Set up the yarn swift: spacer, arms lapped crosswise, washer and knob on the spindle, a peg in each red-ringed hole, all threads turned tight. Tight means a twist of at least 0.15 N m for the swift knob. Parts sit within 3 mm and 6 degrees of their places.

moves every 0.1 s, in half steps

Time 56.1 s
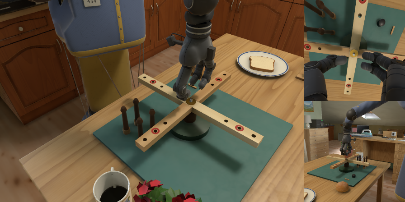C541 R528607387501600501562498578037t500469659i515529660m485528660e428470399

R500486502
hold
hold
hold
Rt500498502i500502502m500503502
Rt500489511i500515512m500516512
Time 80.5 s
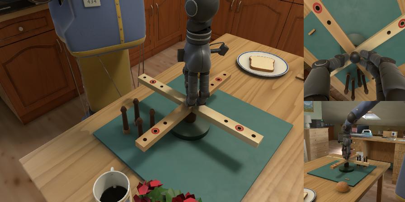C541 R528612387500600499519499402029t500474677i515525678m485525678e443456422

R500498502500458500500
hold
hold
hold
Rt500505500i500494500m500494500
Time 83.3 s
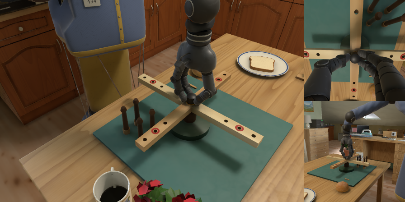C541 R529612386500600500438500578018t500479676i515519678m485520678e427480392

R500496502500600500500e491536473
R500496502500600500500
R500496502500598500500e493536477
R500496502500598500500
R500496502500600500500e494534479
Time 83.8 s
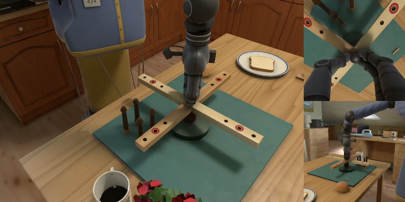C541 R528612386500600500527500596018t500479676i515519678m485520678e424490385

R500496502500600500500
R500496502500598500500e496534481
R498498502500596500500
R498498502500596500500e498530484
R498496502502596500500
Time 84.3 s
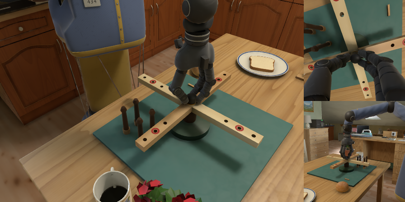C541 R528612387501600500593500536018t500479676i515519678m485520678e422498380

R500498502500594502500
R500498502500594502500e503528488
R500496502500596500500
R498498502500596500500e499526490
R498498502500594502500
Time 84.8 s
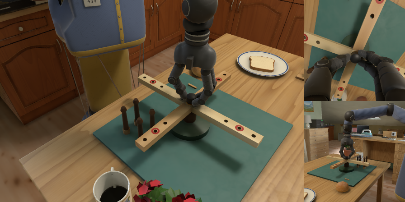C541 R528612387501600500586499448018t500479676i515520678m485520678e422506376

R498498500500566502500
R498498500500528502500
hold
hold
R498498500500498500500t500509497i500493498m500492497e500490504
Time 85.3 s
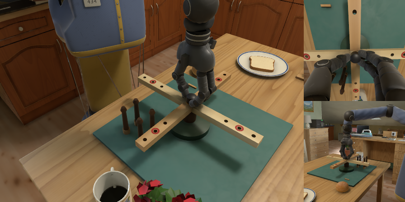C541 R528612387500600500566500425018t500479676i515520678m485520678e422508376

R498498500500492500500t500502499i500498499m500498499e501474510
R496498500500478500500t500499500i500501500m500501500e503476510
R496498500500462500500t500498500i500502500m500502500
R498498500498436500500t500497500i500503500m500504500
R500498500498412502500t500497500i500502500
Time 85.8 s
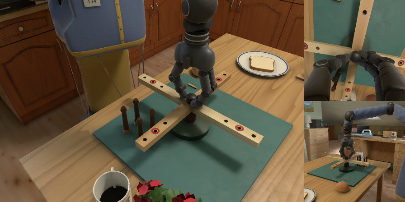C541 R528612387501600500585499448024t500477677i515524679m485522678e422503378

R500498502500402502500
R502498502500402500500i500501499e505474513
R502498500500404500500
R502496500498404500500m500501500
R502496500498404500500e506472517
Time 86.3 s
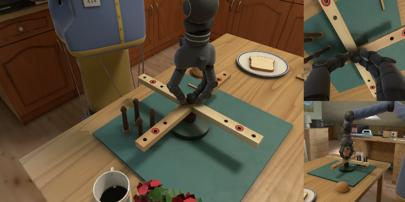C541 R528612386500600500593500537028t500474677i515525678m485525678e423495381

R502498500500404500500t500499500
R504498502500404500500e508472517
R504498502500404500500
R504496502498402500500m500499500
R504498502498402500500e510472521
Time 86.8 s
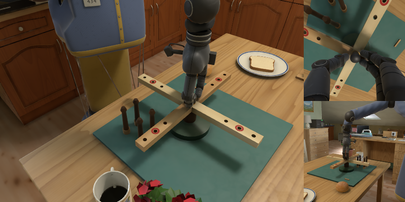C541 R528612386500600500527500596030t500473677i515525678m485526679e425487387

R502498502500400500500
R504496502500398500500e513468526
R504496502500398500500
R504496504498400500500
R502498504498400500500e515468528
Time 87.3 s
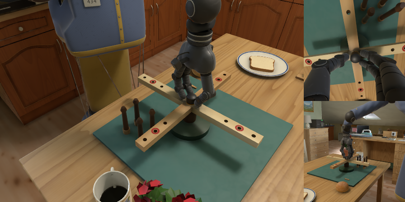C541 R529612386500600500436500577029t500473677i515525678m485525678e429477394

R502498504500400500500
R502496504500400500500e517470532
R502498504500398500500
R502498504498398498500
R502498504498400498500e518470534
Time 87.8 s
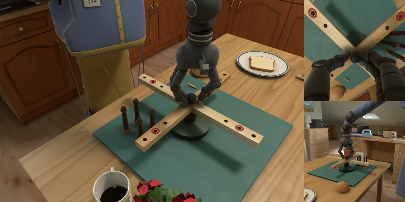C541 R529612387500600500400500492029t500473677i515525678m485525678e433468404

R499498506500400500500
R499496506500398500500
R500498504500396500500
R500496502498394500500e528474541
R500498504498394500500
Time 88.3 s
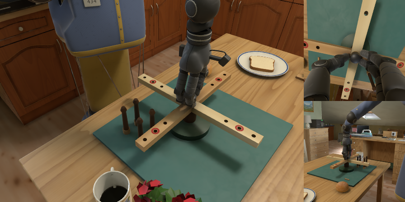C541 R529612387500600500452500412029t500473677i515525678m485525678e440460415

R500498504500396500500
R498498502500394500500e531484544
R498498500500414500500
R500498502498458500500
R502498502500490500500
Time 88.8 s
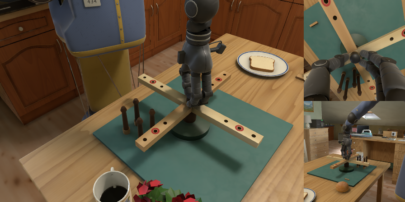C541 R528612387500600500529500404029t500473677i515525678m485525678e446454426

hold
hold
Rt500505500i500496501m500494500
hold
Rt500505500i500496500m500494499
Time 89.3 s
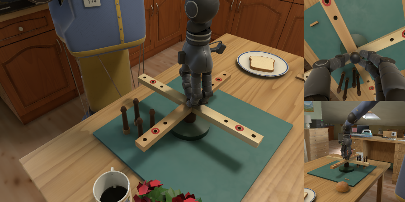C541 R528612387500600500529500404024t500476677i515523678m485522679e446455425

Rt500501500i500494500m500499500
Ri500494499m500499499
hold
Rt500504498i500498499m500496498
Rt500510497i500495498m500492498
Rt500514495i500491497m500488497
Rm500488496
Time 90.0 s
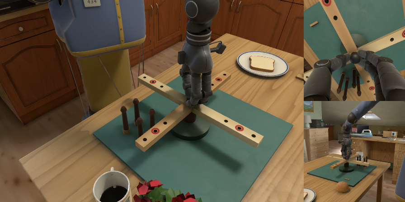C541 R528612387500600500529500404019t500479676i515518678m485521678e446455425

R500496502500520500500t500513495i500491497e489512477
R502496502500562500500
R502496502500592500500t500514495i500490497m500487496
R502496502500602500500i500490496
R502496502500604500500
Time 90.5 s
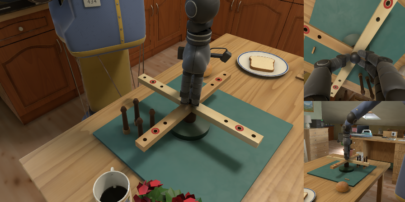C541 R529612387500600500460500408018t500479676i515518678m485520678e440459416

R502496502500606500500
R502496502500606500500
R502496502500604500500e483534458
R502496502502604500500
R502496502502604500500e484536460
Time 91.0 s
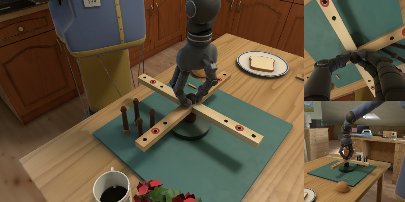C541 R529612386500600500401500484018t500479677i515518678m485520679e433468404

R502496502500604500500
R502496504500602500500
R502496502500600500500e488538464
R502496502500600500500
R502496502500600500500e489536471
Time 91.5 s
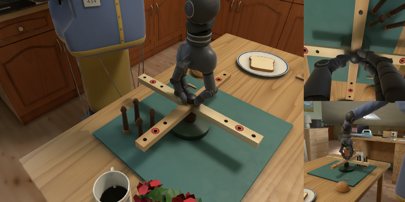C541 R529612386500600500431500572018t500479677i515518678m485520679e429477394

R502496502500598500500
R502496502500598500500
R500496502500600500500e491536473
R500496502500600500500
R502496502500600500500e495536477
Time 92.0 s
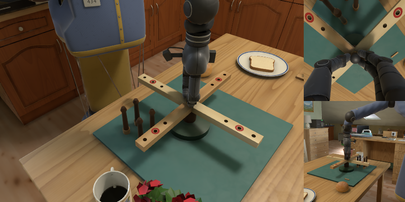C541 R528612386500600500518500598018t500479677i515518678m485520679e425487387

R500496502500600500500
R500496502500598500500e494534479
R500496502500596500500
R500496502500596500500e498532482
R500496500500596500500
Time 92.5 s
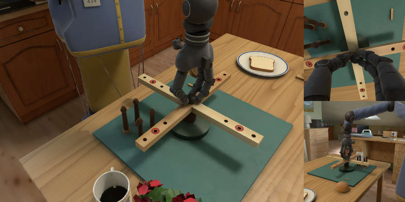C541 R528612387500600500590500544018t500479677i515518678m485521679e423495381

R500498502500596500500e500530486
R500496502500596500500
R500496500500596500500
R500498500500596500500e501528488
R500496500500596502500
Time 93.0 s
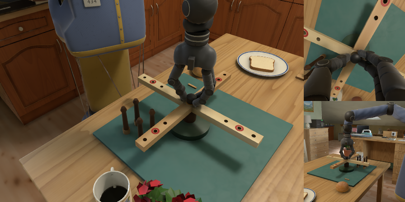C541 R528612387501600500590499456018t500479677i515519678m485521679e422503377

R500498500500594502500
R498498500500566500500
R496496500500528500500
hold
hold
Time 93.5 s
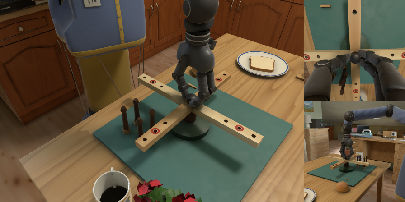C541 R528613387500600500566500425018t500479677i515519678m485520679e422508376

R496496500500496500500t500509497i500493498m500491497e501486506
R496498500500492500500t500502499i500498499m500498499e503476510
R496498500500480502500t500499500i500501500m500501500e503480508
R496496498500462502500t500497500i500502500m500502500
R498498498498434500500t500497500i500503500m500503500
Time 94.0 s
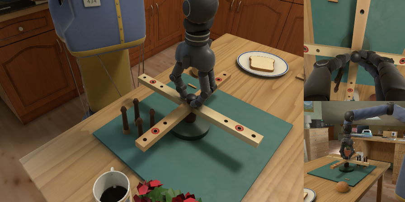C541 R528612387500600500581500441023t500477677i515523679m485522679e422503377

R500498500498412500500t500496500i500502500m500504500e503478510
R502498502500402500500i500501499
R502498502500400500500i500500499e506472515
R502498500500400500500
R502496500498402500500e506472517
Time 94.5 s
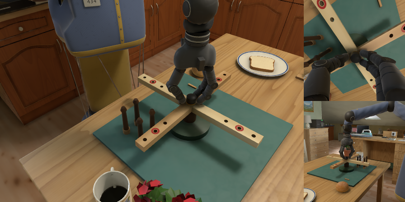C541 R528612386500600500596500529029t500474677i515525678m485526679e423496381

R502498500498402500500
R502498500500402500500m500500499e510472517
R504498502500402500500m500499499
R504496502498402500500e514470522
R504496502498402500500
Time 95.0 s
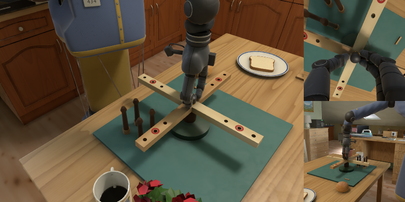C541 R528613386500600500533500594029t500474677i515525678m485525678e425487387

R502496502500402500500e512472521
R502498502500402500500
R504498502500404500500e513472524
R504498502498402500500
R504496504498400500500e515470528
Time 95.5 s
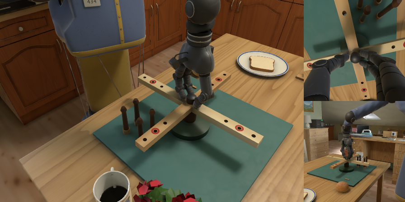C541 R529613386500600500443500582029t500474677i515525678m485525678e429478394

R504496504500400500500
R504498504500398500500e517470530
R502498504500398500500
R501496506500398500500e518468534
R502498504500398500500
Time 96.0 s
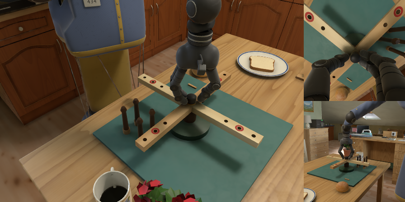C541 R529612387500600500400500500029t500474677i515525678m485525678e434469403

R502498504498398500500
R500498504498398498500e520472536
R500496504500396498500
R500496504500396500500
R500498504500398500500
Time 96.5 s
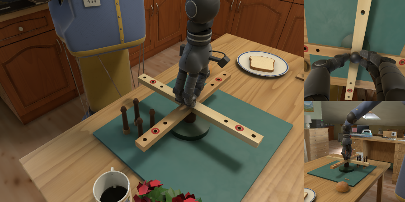C541 R529612387500600500445500417029t500474677i515525678m485525678e439460414

R500498504500398500500e530480542
R498498504498406500500
R500498502498440500500
R500498502
hold
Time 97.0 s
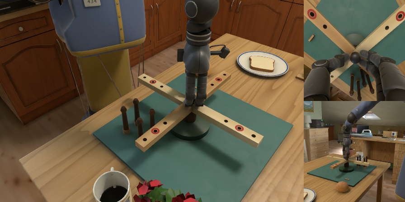C541 R528612387500600500497500400029t500474677i515525678m485525678e444456423

hold
Rt500505500i500496500m500496500
Rm500495500
Rt500506500i500496500m500495500
Rt500506500i500495500m500499500
Rt500502499i500499500m500499499
Rt500506497i500496498m500494498
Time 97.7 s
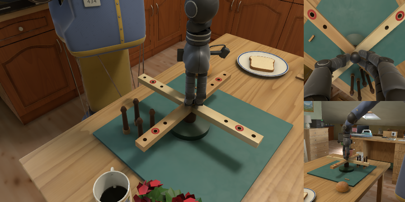C541 R528612387500600500497500400021t500478677i515521678m485523678e444456423

Rt500511495i500492497m500490497
hold
R502498502500506500500i500493498e498510486
R502498502500542500500e465538434
R502498502500582500500t500511496i500492498m500491497e435576380
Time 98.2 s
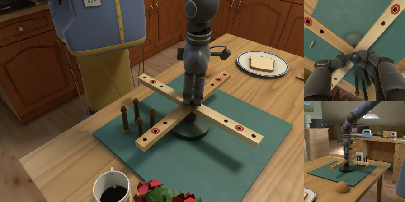C541 R529613387500600499475499403019t500479676i515520678m485521678e441459417

R502496500502600500500t500512495i500491497m500489496e436594374
R500496500502604500500t500514495i500490497m500488496
R502496502500604500500
R502496502500604502500m500490497
R502496502500602500500
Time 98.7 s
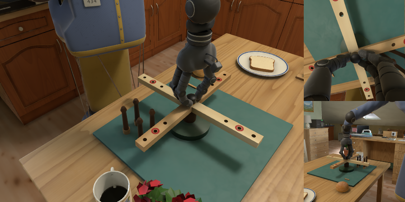C541 R529613387500600500406500467019t500479676i515520678m485521678e430476396

R500496502500602500500
R500496502502602500500
R500496502502600500500e493536475
R500496502500598500500
R500496502500596502500
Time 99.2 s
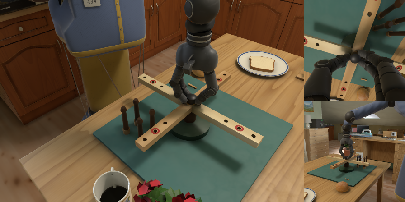C541 R529613386500600500418500558019t500479677i515519678m485521678e426486388

R500496502500596500500
R500496502500592500500e497520488
R498496502500588500500e499510494
R500496502500590500500
R498496502500594500500
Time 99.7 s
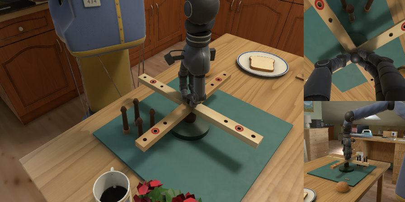C541 R529613386500600500492500600019t500479677i515519678m485521678e424492383

R498496502502596500500e496532481
R498496502502598500500
R500496504500584500500
R502496502500546500500i500493497m500486495
hold
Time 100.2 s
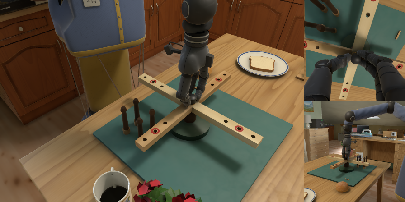C541 R528613386500600500555499584017t500481676i515517677m485523678e422499379

hold
R504496500498540502500e504508498
R504496502500580500500t500520491i500489495m500480492
R504496500500568500500t500524488i500486494m500476490
R504496498500530500500
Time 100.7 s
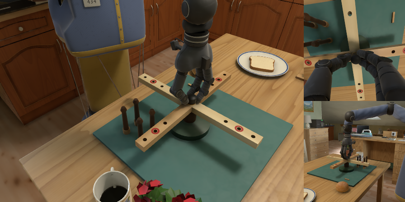C541 R527613387500600500583500555016t500481676i515516677m485523678e422503378

Rt500525488i500485494m500474490
hold
hold
R504496498498526500500e506470515
R504494500500560500500e509446527
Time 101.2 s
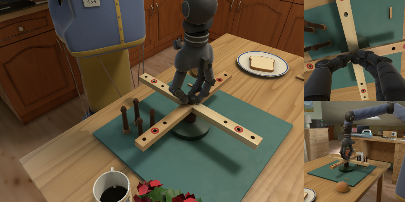C541 R527613387500600500590500543016t500481676i515515677m485523678e422500379

R504494498500554500500e508464519
R502496496498526500500i500488494m500473489
hold
hold
Rt500516493i500493497m500481494
Rt500504499i500498500m500495499
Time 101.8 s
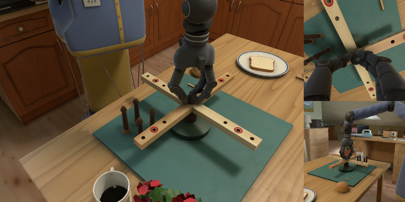C541 R528613387500600500596500527016t500482676i515514677m485525679e423495381

Rt500499500i500501500m500501500
Rt500497500i500502500m500502500
R503496492t500496499i500503499m500502499
Rt500495500i500506500m500503500
R503496494t500495500i500509500m500502499
Rt500496501i500511501
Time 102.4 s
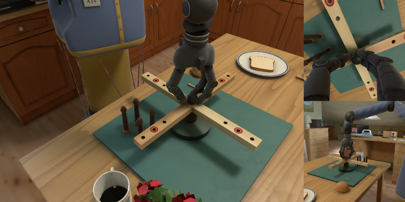C541 R527613387500600500597500526025t500476676i515518676m485530679e423495381

R505494494i500512502m500499500
R502488498i500509502m500498500
R500480502500500500500i500505501m500496500
R500468504i500498500
R502468504
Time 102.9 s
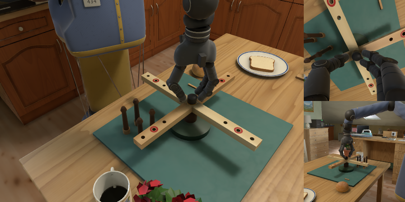C541 R528609386500600500597500525032t500474677i515530679m485527678e422493382

R502480504i500496500
Ri500497500
hold
hold
R496480502e498474514
R488464503t500506499i500495499m500495499e487448527
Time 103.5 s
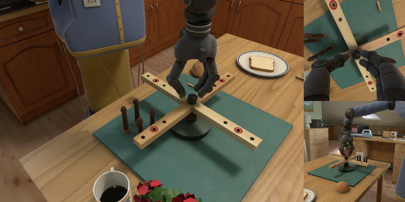C541 R527605386500600500597500525030t500474677i515526678m485526678e422490384

R459456505500502498500t500503500i500497500m500497500e456454515
R429464506498504498500t500506498i500494498m500495499e422474497
R407480506498504496500t500513495i500489496m500490497e399492487
R397494506500506496500t500499500i500500501m500500501e387502483
R394508508500506496500i500503501m500502501e385512483
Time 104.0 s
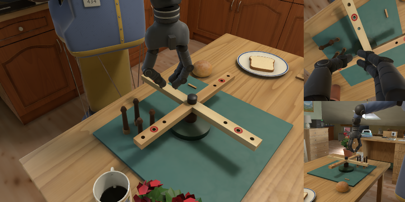C541 R507598387503600499598497522010t500484673i515516676m485517676e399482384

R399522507498506496500t500492503i500506502e393520484
R411534506e411526486
R429540506500502500500e435528487
R459538505
R483530504
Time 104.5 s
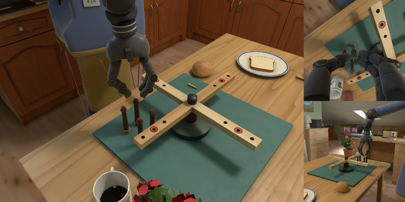C541 R486608388506600498598494519023t500477676i515522678m485522678e378488381

R496516504
hold
R500498502
R500498502
R500500502
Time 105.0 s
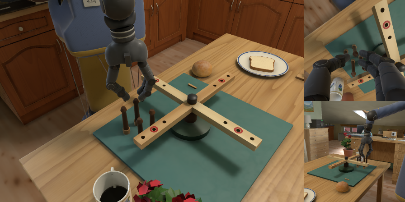C541 R485610389506600498598495519023t500477676i515522678m485522678e378489380

R502514502
R502530504
R500540504
R500540502e507522489
R502530502e505518491
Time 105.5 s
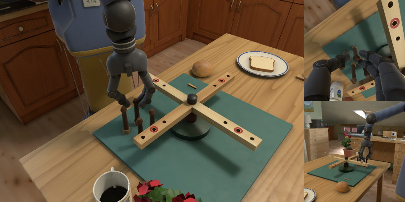C541 R485619388506600498598495519023t500477676i515522678m485522678e380494378

R502518504e503516492
R500508504
hold
R502498502
hold
hold
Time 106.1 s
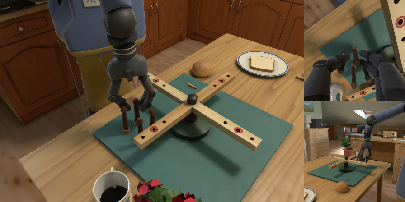C541 R485621389506600498598495519023t500477676i515522678m485522678e380496377

hold
Rt500504500i500496500m500495500
hold
Rt500504500i500496500
Rt500504500i500495500m500495500
Rt500504500m500495500
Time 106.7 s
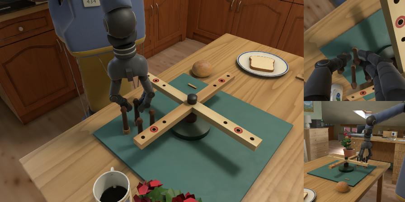C541 R485621389506600498598495519014t500481676i515518678m485517678e380496377

Rt500504500i500495500m500495500
Rt500504500i500495500m500495500
Rt500504500i500495500m500495500
Rt500504500i500495500m500495500
Rt500501500i500499500m500499500
